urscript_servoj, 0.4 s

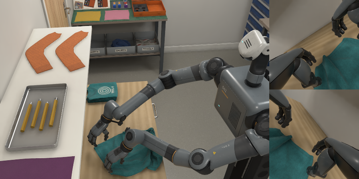R joints 45 43 -53 65 59 -40 8, 717 -257 62, 0 0 -100, 94 35 0, 50, tips 17 14 123, 27 80 124, 6 80 124, -16 81 121. L joints 56 3 -70 53 18 -66 81, 659 -84 63, 0 0 -100, -99 -15 0, 50, tips 17 -13 124, 27 -80 124, 6 -80 124, -16 -80 121. Torso joints 734. Base. Camera 732 770 1273, -16 -75 -64, -97 22 -2
servoj([0.7895, 0.7462, -0.9245, 1.1379, 1.0371, -0.6943, 0.1356]) # right
rq_move(123) # right
set_thumb([0.017, 0.014, 0.123]) # right
set_index([0.027, 0.080, 0.124]) # right
set_middle([0.006, 0.080, 0.124]) # right
set_ring([-0.016, 0.081, 0.121]) # right
servoj([0.9834, 0.0604, -1.2137, 0.9334, 0.3152, -1.1437, 1.4177]) # left
rq_move(121) # left
set_thumb([0.017, -0.013, 0.124]) # left
set_index([0.027, -0.080, 0.124]) # left
set_middle([0.006, -0.080, 0.124]) # left
set_ring([-0.016, -0.080, 0.121]) # left
set_torso([0.734])
set_base([0.000, 0.000, 0.0000])

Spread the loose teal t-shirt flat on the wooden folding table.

servoj([0.7935, 0.6868, -0.9376, 1.0366, 1.0541, -0.6470, 0.0846]) # right
set_thumb([0.017, 0.013, 0.123]) # right
set_ring([-0.016, 0.080, 0.121]) # right
servoj([0.9643, 0.0266, -1.2376, 0.8512, 0.2980, -1.0799, 1.4333]) # left
rq_move(122) # left
set_thumb([0.016, -0.013, 0.123]) # left
set_index([0.026, -0.080, 0.124]) # left
